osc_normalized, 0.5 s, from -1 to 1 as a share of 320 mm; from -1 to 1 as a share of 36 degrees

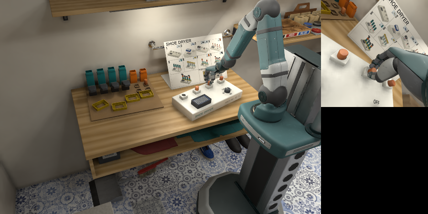R 79 -454 900, -3 -5 -100, 5 -100 5, 14, tips 15 33 124, 24 59 125, 6 64 125. Base. Camera 848 669 1751, -29 -73 -62, -93 37 1

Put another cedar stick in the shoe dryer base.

[0.000, 0.000, 0.000, 0.000, 0.000, 0.000, 0.36, 0.000, -0.039, 0.003, 0.001, 0.033, 0.003, 0.000, 0.023, 0.003, 0.000, 0.000, 0.000]
